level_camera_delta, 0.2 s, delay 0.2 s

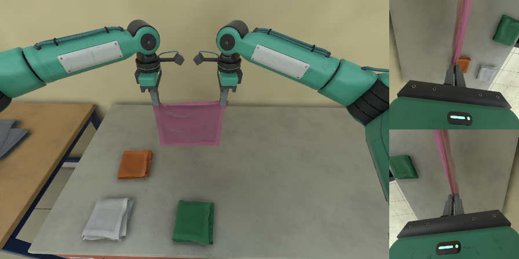R 100 370 497, -1 100 0, 0 0 100, 4. L -135 368 493, 0 100 0, -1 0 -100, 4. Base. Head 0 46. Camera 1482, 0 72 69, 100 0 0

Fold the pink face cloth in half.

R501501500500500500498 L499501500500500500499 B500500500
